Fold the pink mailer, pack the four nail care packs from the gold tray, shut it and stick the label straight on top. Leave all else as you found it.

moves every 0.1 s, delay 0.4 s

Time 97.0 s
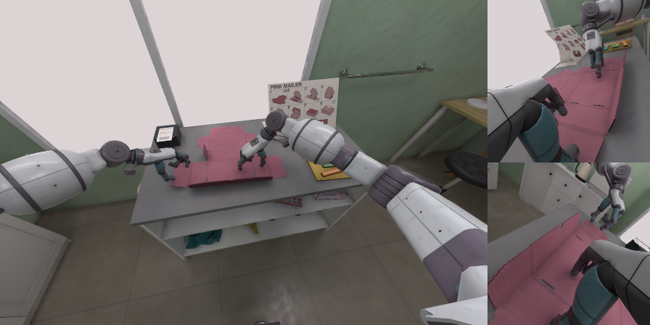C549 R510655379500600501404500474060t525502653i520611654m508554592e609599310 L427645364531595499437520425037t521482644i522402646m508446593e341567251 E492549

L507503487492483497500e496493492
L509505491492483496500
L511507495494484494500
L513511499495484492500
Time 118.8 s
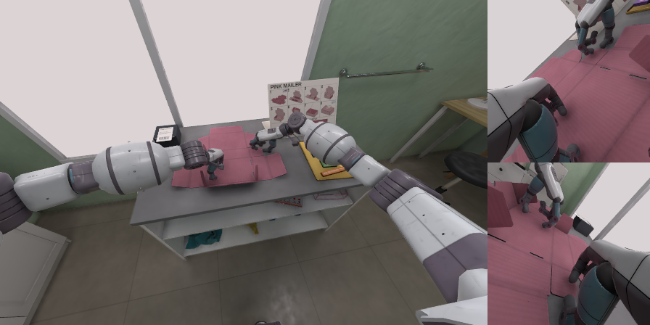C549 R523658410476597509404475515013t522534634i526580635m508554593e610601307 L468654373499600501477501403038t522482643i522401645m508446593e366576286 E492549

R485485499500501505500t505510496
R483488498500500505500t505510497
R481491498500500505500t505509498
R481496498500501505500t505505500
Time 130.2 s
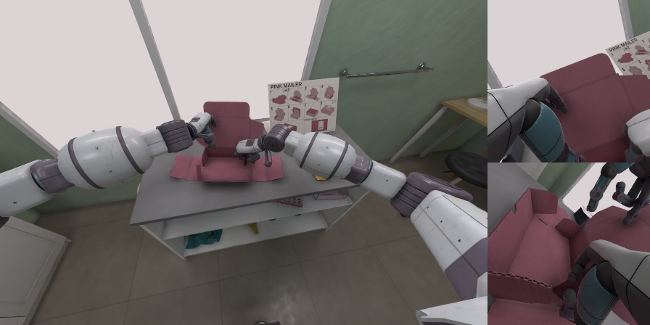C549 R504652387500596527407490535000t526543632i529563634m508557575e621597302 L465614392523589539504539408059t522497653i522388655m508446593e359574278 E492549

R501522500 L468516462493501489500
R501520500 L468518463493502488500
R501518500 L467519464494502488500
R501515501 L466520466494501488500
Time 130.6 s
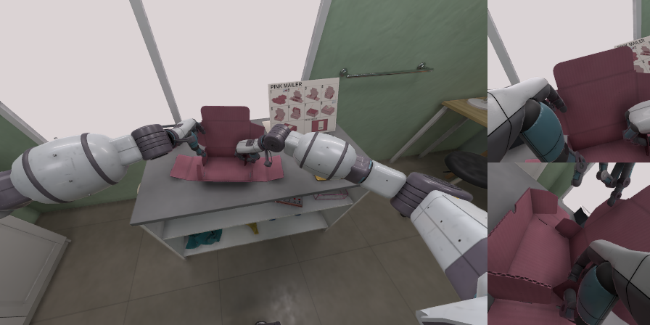C549 R504652387500596527407490535000t526543632i529563634m508557575e621597302 L454614377533589531511529405060t522497653i521386655m508446593e348569264 E492549

R501513501 L465525471494500488500e486483457
R501512501 L463529477495499489500e489483463
L462531481495498489500
L463531483495497490500
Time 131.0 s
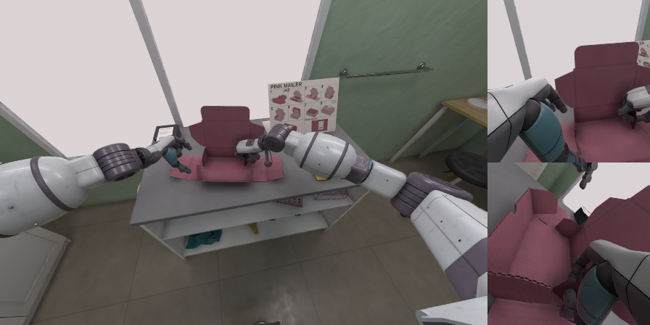C549 R504652387500596527407490535000t525543632i529563634m508557575e621597302 L441620360548585523513519403060t522497653i521387655m508446593e337565240 E492549

L471526487496498492500
L480518493498499494500
L490510498
hold
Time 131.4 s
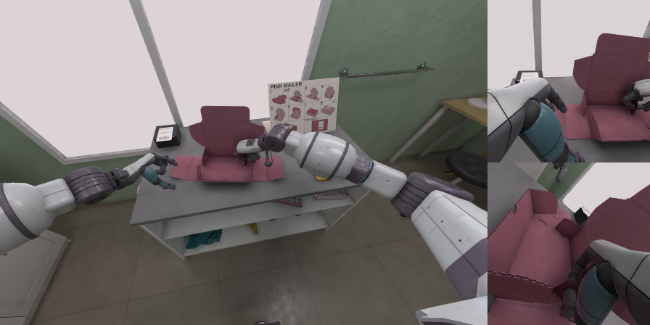C549 R504652387500596527407490535000t525544632i529563634m509557575e621597302 L425631348561577518517509402060t522497653i521387655m508446593e332558224 E492549

hold
L500502501
hold
hold
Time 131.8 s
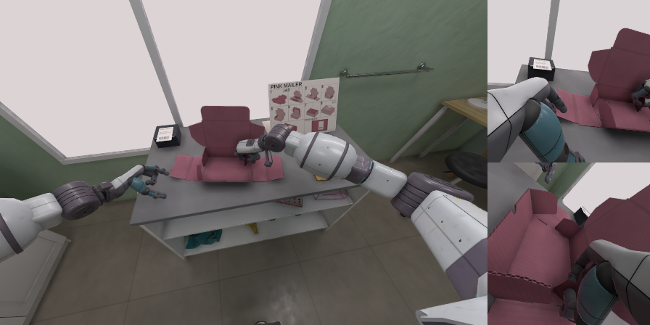C549 R504652387500596527407490535000t525544632i529563634m509557575e621597302 L416638343568572517519505402060t522497653i521387655m508446593e331556219 E492549

L500502501
L500502500
hold
hold
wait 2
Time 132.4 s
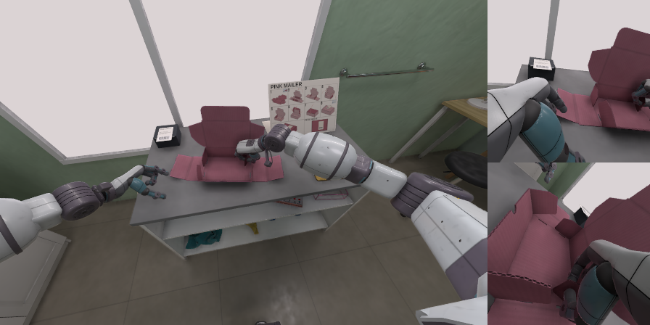C549 R504652387500596527407490535000t525544632i529563634m509557575e621597302 L416639343568572517519504402060t522497653i521387655m508446593e331556218 E492549

Le500504497
hold
L500502501499500500500e501508495
Le501510494
hold
Le501508495
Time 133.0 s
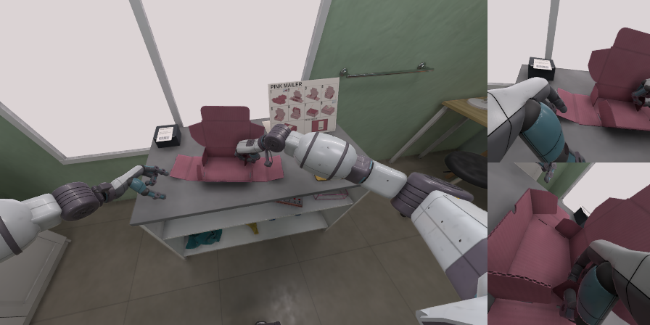C549 R504652387500596527407490535000t525544632i529563634m509557575e621597302 L416639343568572517519504402060t522497653i521387655m508446593e331557218 E492549

hold
Le502511494
hold
Le502511494
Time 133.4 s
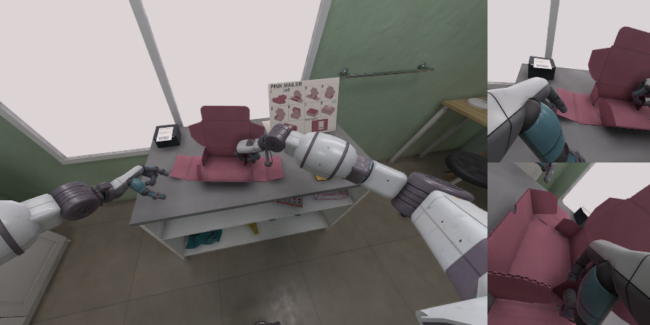C549 R504652387500596527407490535000t525544632i529563634m509557575e621597302 L416638343568572516519504402060t522497653i521387655m508446593e332559216 E492549

Le503513493
Le503513493
L500501502e503512494
Le503513494
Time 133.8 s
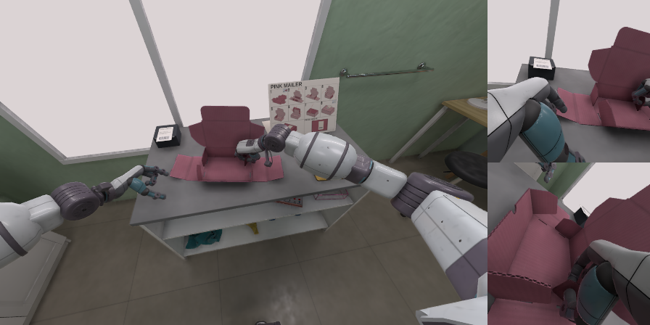C549 R504652387500596527407490535000t525544632i529563634m509557575e621597302 L416639343568572516519504402060t522497653i521387655m508446593e332563214 E492549

Le503514493
Le504515493
Le505516493
Le506517492
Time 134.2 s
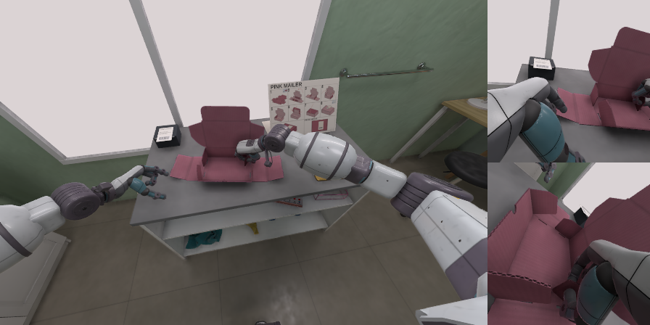C549 R504652387500596527407490535000t525544632i529563634m509557575e621597302 L416639343568572516519504402060t522497653i521387655m508446593e334570211 E492549

Le507519492
L500501502e507520492
Le508522490
Le510524490
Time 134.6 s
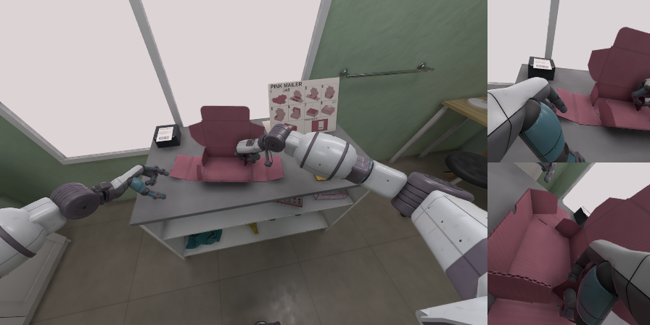C549 R504652387500596527407490535000t525544632i529563634m509557575e621597302 L416638343568572516520504402060t522497653i521387655m508446593e335575208 E492549

Le512526491
L501502502500500500500e514529491
Le516530491
L500501502e518531491
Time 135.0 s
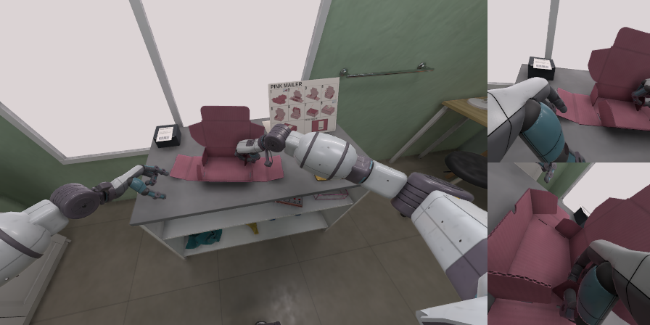C549 R504652387500596527407490535000t525544632i529563634m509557575e621597302 L416638343568572516520504402060t522497653i521387655m508446593e338584205 E492549

Le520533492
Le523534493
L500501502e520528495
Le511515498
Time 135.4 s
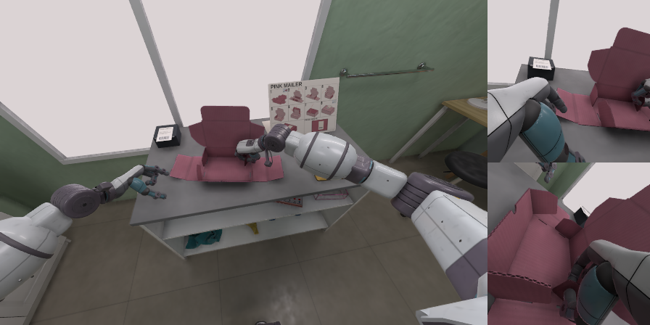C549 R504652387500596527407490535000t525544632i529563634m509557575e621597302 L417639343568572516520504402060t522497653i521387655m508446593e344596201 E492549

hold
hold
L495505509499502499500
L489509517499503498500
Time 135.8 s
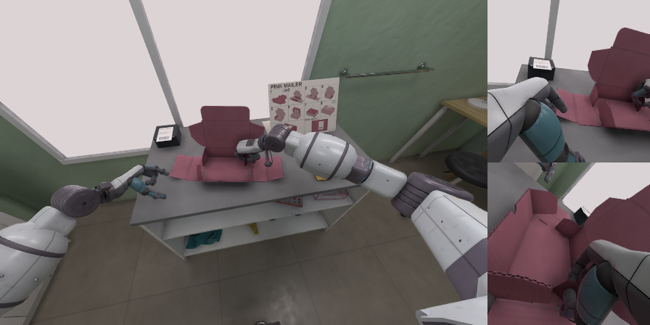C549 R504652387500596527407490535000t525544632i529563634m509557575e621597302 L416639343568572516520504402060t522497653i521387655m508446593e353609198 E492549

L482514527498505497500
L479519532497507496500
L481521531496506495500
L488522524496505496500
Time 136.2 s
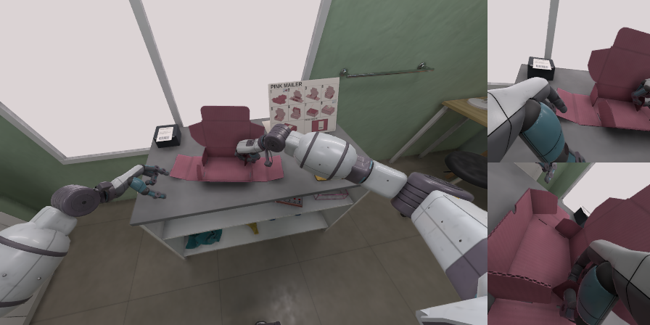C549 R504652387500596527407490535000t525544632i529563634m509557575e621597302 L415639345569571515518503402060t522497653i521387655m508446593e354610201 E492549

L500522514497503497500
L510519506498501497500
L519513501
L524505501
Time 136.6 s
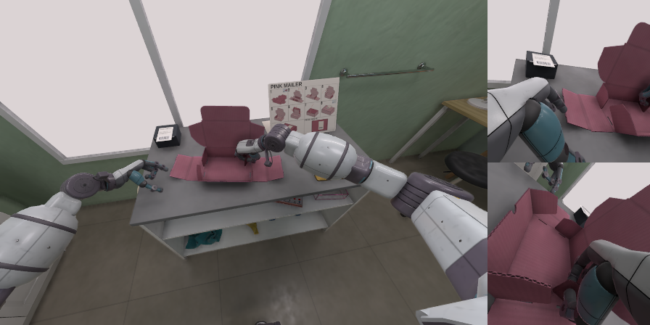C549 R504652387500596527407490535000t525544632i529563634m509557575e621597302 L408646355574567506510498400060t522497653i521387655m508446593e356613212 E492549

L526502501
L526501500500501500500i501501500
L522495500503501500500
L518489500506501501500
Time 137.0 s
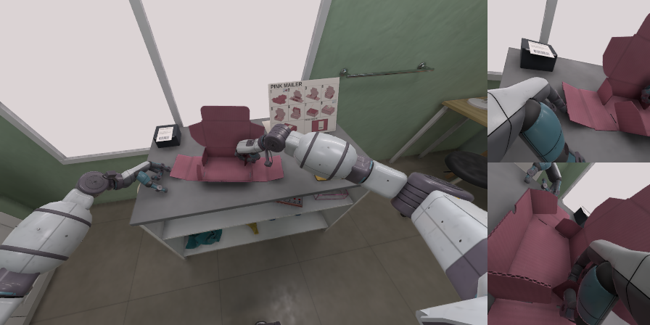C549 R504652387500596527407490535000t525544632i529563634m509557575e621597302 L412653358577564502506495400060t522497653i521387655m508446593e361618217 E492549

L516484499509499501500
L516481499512498500500
R501514500 L519482499514497501500i502501500
R500515499 L523485500514496501500
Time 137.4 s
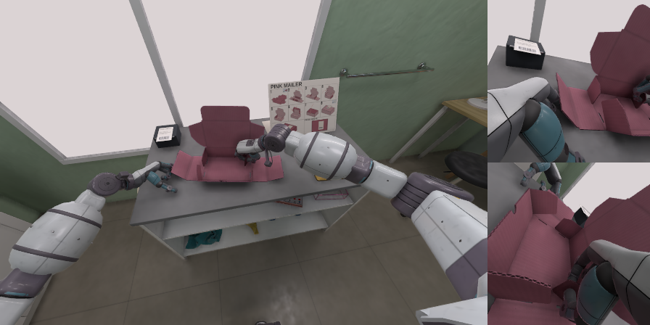C549 R504652387500596527407490535000t525544632i529563634m509557575e621597302 L422652358577564503506497400060t522497653i521387655m508446593e363620217 E492549

R500516499 L525489500513494501500
R500519499 L527492500513493501500
R501521499 L528493500512492502500
R501523499 L528495501510491502500
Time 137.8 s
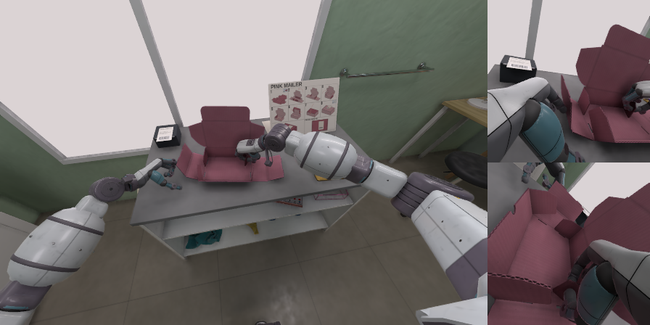C549 R504652387500596526407490535000t525544632i529563634m508557575e621597302 L429644358575564517510514401060t522497653i520387654m508446593e365623212 E492549

R501524499 L526497503508490502500
R501525499 L522499507506489502500
L514500513504492501500
L506501519
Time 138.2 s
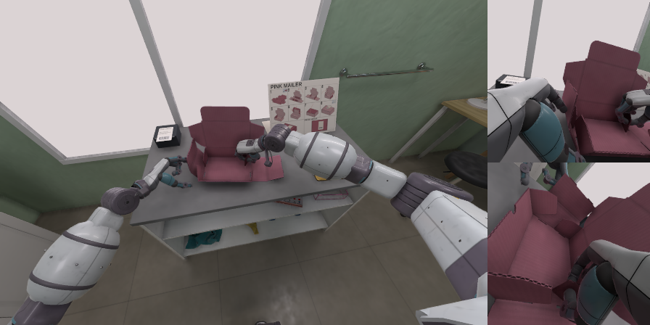C549 R504652387500596527407490535000t525543632i529562634m508557575e621597302 L441639358569561539521534408060t522497653i522387654m508446593e382637204 E492549

R500525499 L501503523
L500503523i500499501
L501503519
L501503515t499499500
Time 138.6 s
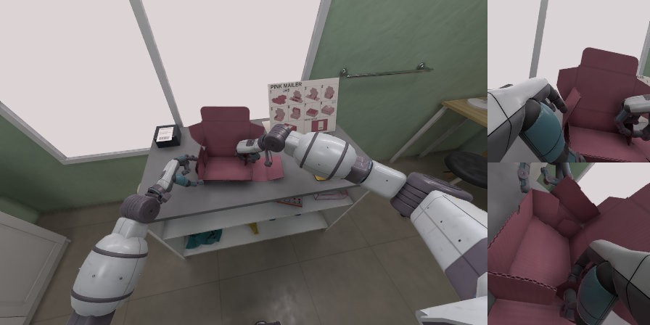C549 R504652387500596527407490535000t525543632i529562634m508557575e621597303 L448637360563558551531542415059t522497653i522389654m508446593e400647202 E492549

L500503510
L500503506t499495500i500501500
Lt499492501i500504500m500500497
Lm500500496
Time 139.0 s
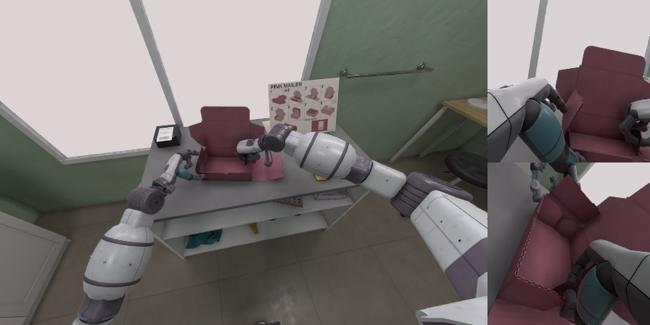C549 R504652387500596527407490535000t525543632i529562634m508557575e621597302 L449637368563558552531542415060t522498653i522388655m508446593e401648209 E492549

hold
L502503505501504500500m500500496
L503504506502508500500
L503504507502512499500m500500497e455475515
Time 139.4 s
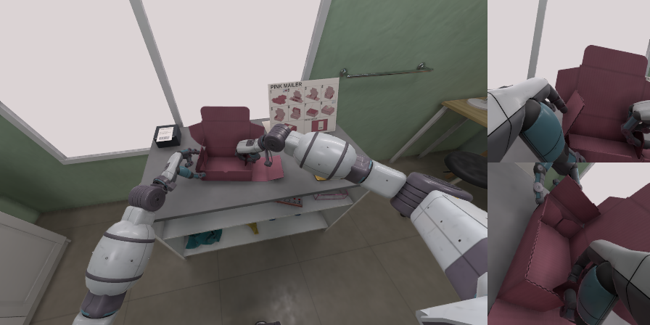C549 R504652387500596527407490535000t525543632i529562634m508557575e621597302 L449637370563558552531542415060t522498653i522389655m508446592e401648211 E492549

L504505507502516499500m500500498e451468521
L505506508501517499500t500494500m500500498e454467526
L505507508499516499500m500500498e470476527
L507509508497517498500m500499498e488487527
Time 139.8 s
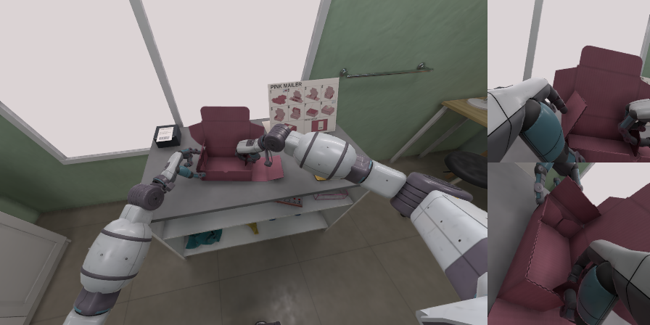C549 R504652387500596527407490535000t525543632i530562634m508557575e621597303 L449637370565558549526543414059t521497653i521389655m508446587e394644213 E492549

L509511509497518498500t497497500i501500500m500499498e501495528
L508513508496515500500t497499500i501500500m500500499
L508516507495510505500t497499500i500499500m500501501
L507514506495504510500t497499500m500501503
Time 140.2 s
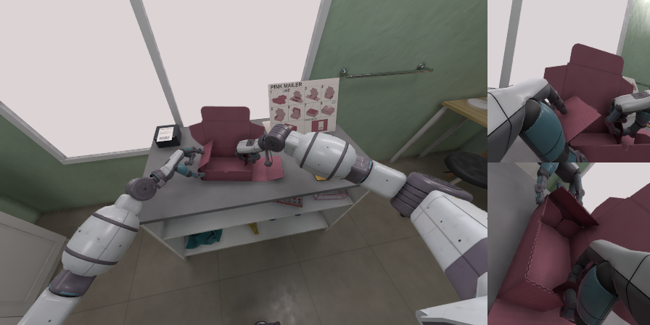C549 R504652387500596527407490535000t525543632i529562634m508557575e621597303 L451638371576556533507544410057t524495654i520390655m508446585e377632222 E492549

L505512504495498515500t497499500i499500500m500500504
L504510503495495517500i499500500m500500504
L504508504495494518500m500500503
L504507504495494518500i499501500m500500502
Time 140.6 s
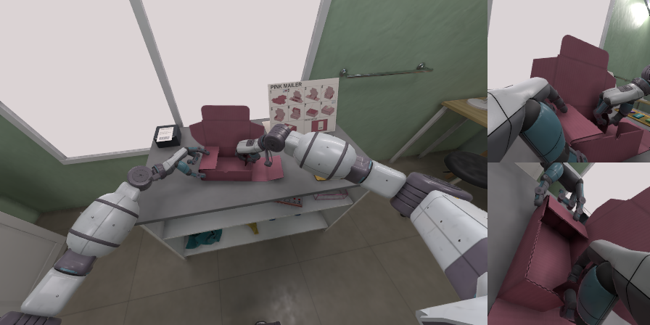C549 R504652387500596527407490535000t525543632i530562634m508557575e621597303 L454640372580558514488539409059t525496653i522387655m508445583e376630232 E492549

L504506505495494518500t498497500i499502500
L504506505495493518500t498496500i499503500m500500499
L503505505494493518500m500500498
L502505505494493518500t499497500i499501500
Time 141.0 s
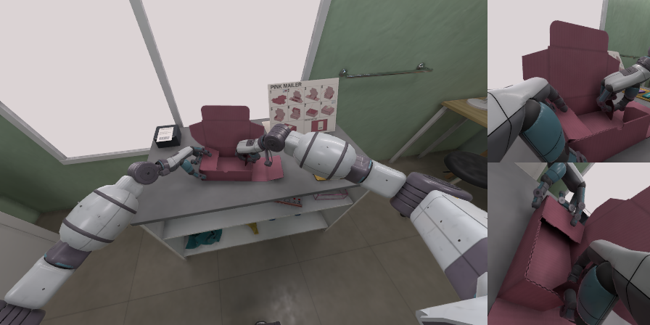C549 R504652388500596526407490535000t525543632i530562634m508557575e621597303 L455642372561578515485530406061t524497653i523386655m508446588e369622238 E492549

L502504505494493518500
L501504505493492518500m500500501
L501503506493492517500t499498501i498499500m500500502
L499503506493493517500t500498501
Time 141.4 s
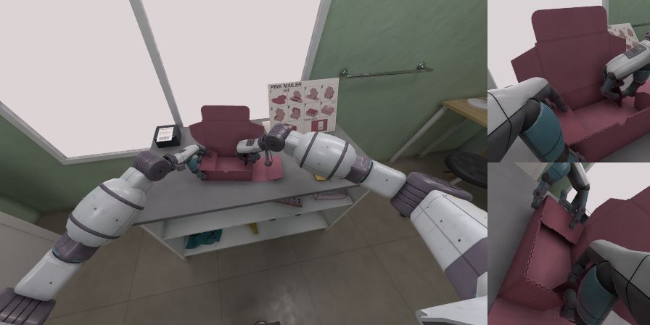C549 R504652388500596526407490535000t525543632i530562634m508557575e621597303 L456643372541590515488522403060t522497653i523387655m508446588e372623242 E492549

L497503505492493517500m500500502
L495503505493494517500t500495500i498501500e511491529
L493503504494495516500t500491500i499505500m500500499
L492504503495496513500t500486500i500511500m500500497
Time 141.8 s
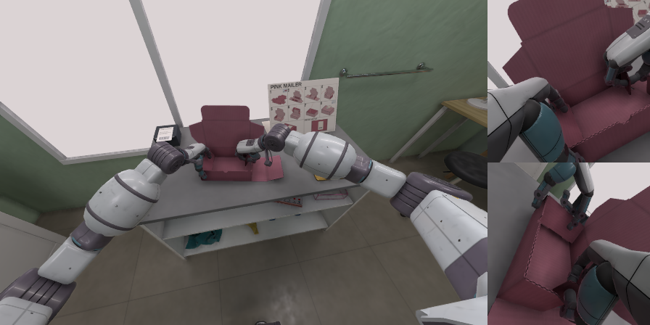C549 R504652387500596526407490535000t525543632i530562634m508557575e621597303 L456643373517598511494512401061t521498653i523388655m508446588e377624252 E492549

L493505500497498509500t500486500i499514500m500500496
L493507499498499506500t500491501i498508501m500500496
R502523500 L493508500498498504500t499492500i497506500m500500496
R502521500 L493511500t499496500i497503500m500500496
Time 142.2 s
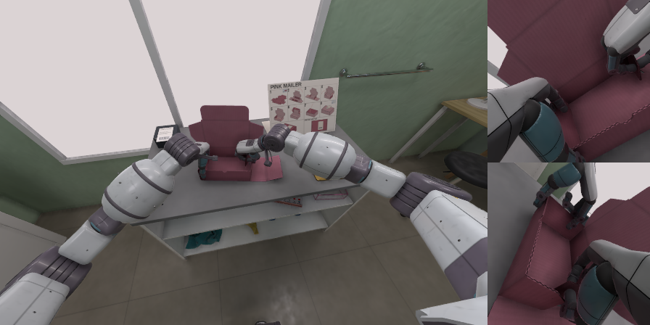C549 R504652387500596527407490535000t525543632i530561634m508557575e621597303 L453644373491600502500502400058t521495653i523388655m508446589e383621264 E492549

R501518501i501491493 L493513501t499499499i497502499m500499497
R501515501 L494514501m500499500
R501512502 L494517500498498501500t499500500i497500500m500500502
R501509503 L494519499t499500500i497499499m500501504
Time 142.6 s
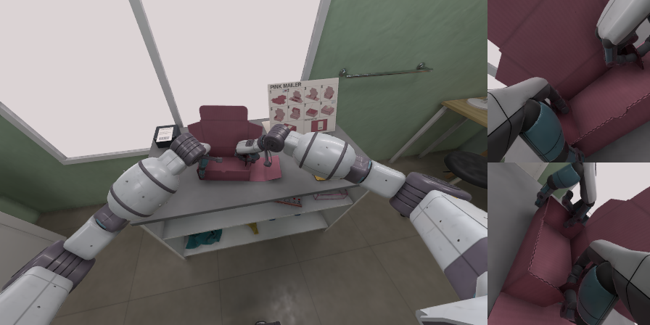C549 R503652387500596527407490535000t525543632i530561634m508557575e620597303 L452644372484599501500501400050t522490654i525392656m508446584e383620265 E492549

R501506503 L494522499t500501500m500500505
R501503504 L494523499t500499500i498501499m500500505
R500501504 L494524499t500505500i498496500m500499505
R501500504 Lt500502500i499499500m500500503
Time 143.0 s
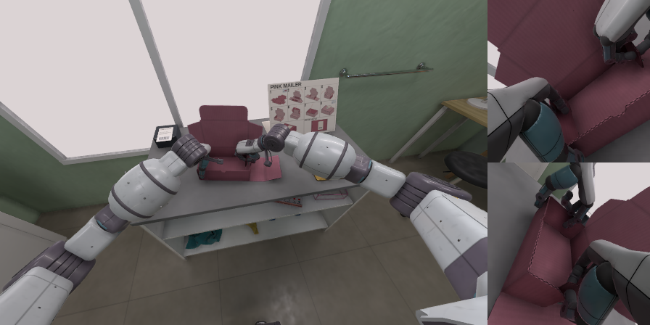C549 R503652387500596526407490535000t524543633i529561634m508557575e620597303 L452645371482598502500502400051t522490653i524393655m509445582e383621264 E492549

R502499503 Lt500505500i499496500m500500504
Li500497500m500499505
Lt500503500m500499505
Lm500499504
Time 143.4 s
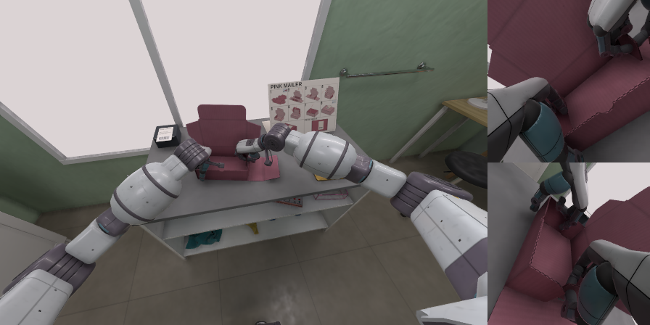C549 R504651386500597526407490534000t524543633i529562635m508558577e621597302 L452649370481598502500502400051t521491653i522392654m508446588e383622262 E492549

R500501501500500500500 L500501501500500500500i500499500
hold
L499501500
R501501500 Lm501501499
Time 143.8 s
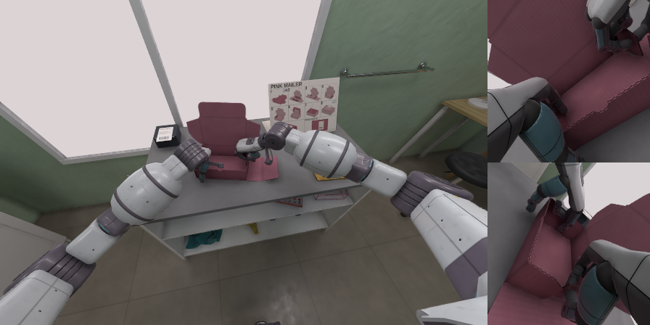C549 R504651387499597526407490534000t523543633i529562635m508557577e621596302 L452650370482598500501500400058t521496653i521388655m508445593e383622262 E492549

hold
Lm501501498
hold
Li499501500m500500498
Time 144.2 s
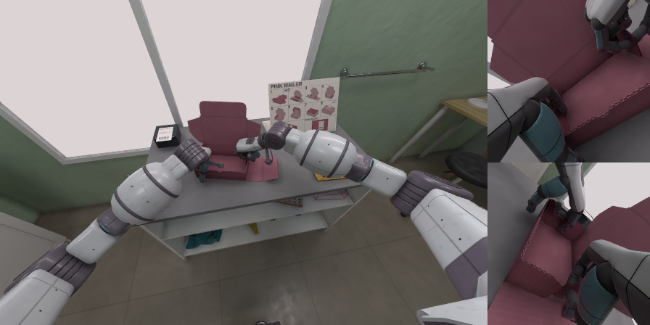C549 R504650387499597526406490534000t523544633i529562635m508557577e621596302 L452650370482598501501501400060t521496653i522387655m508445596e384622262 E492549

R502501500 L498503498
R503501500501501501500 L497505497499499499500
Lm500501499
L498504499
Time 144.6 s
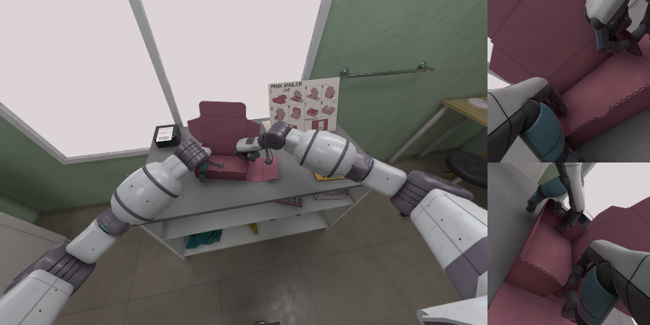C549 R504650387499597526406490534000t523544633i529562635m508557578e621596302 L452650370482598500501500400059t521496653i522387655m509445594e383622262 E492549

hold
Lm499501499
hold
R501504500
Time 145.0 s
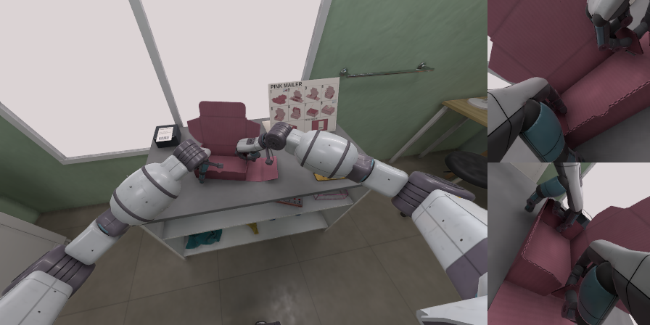C549 R504650387499596526407490534000t523544633i529563635m508557578e622596302 L452650369482598500501500400059t521496653i521387655m509445593e383622261 E492549

R501507499t504515492
R502511498
R502516498 Lm501500500
R503520499 L499499502500500499500
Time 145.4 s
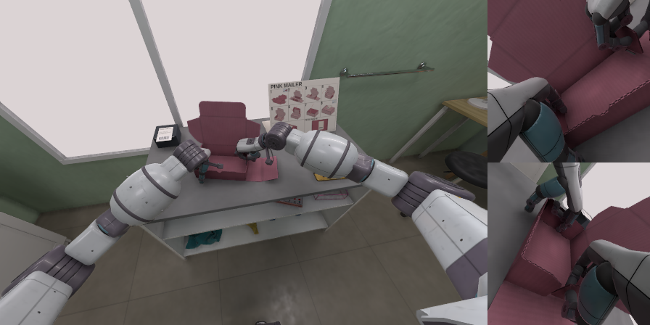C549 R504650387499596526407489534000t523544633i529563635m508557578e622596301 L452651369482598500501500400059t521496653i521388655m508446592e383622261 E492549

R504523500 L498496504500500498500i501500500
R504525501 L497493506500501497500m501500500
R504528501 L495491509499501496500m501499500
L492489510499501496500
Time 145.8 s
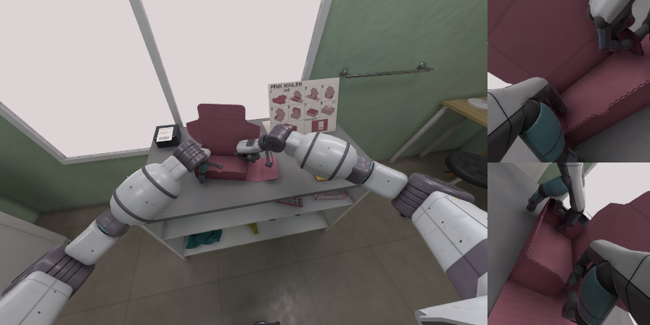C549 R504652386499596528407489534000t523544633i529562634m509557576e622597301 L452651370483598500501500400059t521496653i521388655m508446593e383622262 E492549

L490489510500502495500i499500500
L487491509
L485495508500499499500
R504527501 L485498507501498501500
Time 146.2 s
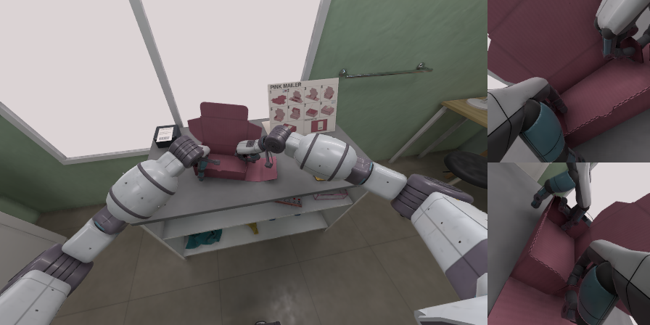C549 R504652387499596528407489534000t523543633i529562633m508556574e621598302 L451647372487599500497499400059t521496653i522388655m508445593e382620263 E492549

L485499506501498503500m501501500
L486500505501497503500
L486501505501496502500
L487501505501495501500
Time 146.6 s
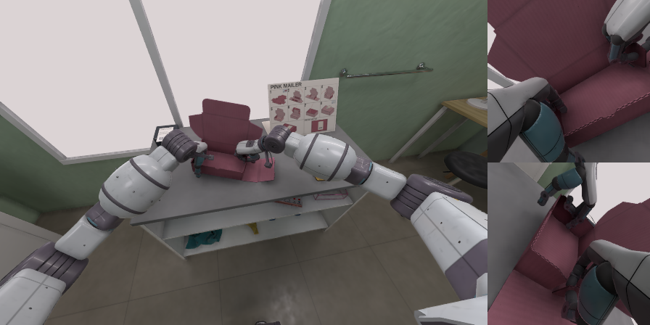C549 R503652387498596528407488534000t523543633i529563633m509556574e621598302 L449644374487599500493499400059t521496653i521388655m508445593e380618264 E492549

hold
hold
L489502504m502501499
L488505504
